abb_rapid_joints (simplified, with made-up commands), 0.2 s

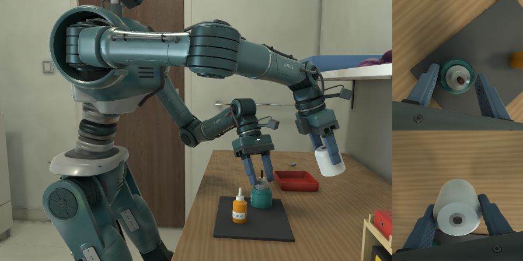R joints 86 27 -95 81 72 -66 -136, 599 -107 949, 36 9 -93, 26 -97 1, 57. L joints 30 7 -47 100 -152 90 2, 446 -34 863, 26 -33 -91, -78 -62 0, 52. Torso joints 429. Base. Camera 376 -945 1129, -12 98 -14, 99 12 0
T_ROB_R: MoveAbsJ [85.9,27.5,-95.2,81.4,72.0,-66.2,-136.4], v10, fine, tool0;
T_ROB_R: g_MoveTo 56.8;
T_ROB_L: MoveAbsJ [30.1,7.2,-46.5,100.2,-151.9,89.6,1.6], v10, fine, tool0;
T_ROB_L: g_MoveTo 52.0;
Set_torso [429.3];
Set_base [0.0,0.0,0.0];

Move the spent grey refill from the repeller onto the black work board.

T_ROB_R: g_MoveTo 47.2;
T_ROB_L: MoveAbsJ [30.5,8.5,-48.2,99.8,-151.1,87.7,2.7], v50, fine, tool0;
T_ROB_L: g_MoveTo 48.4;
Set_base [-0.1,-0.2,0.0];
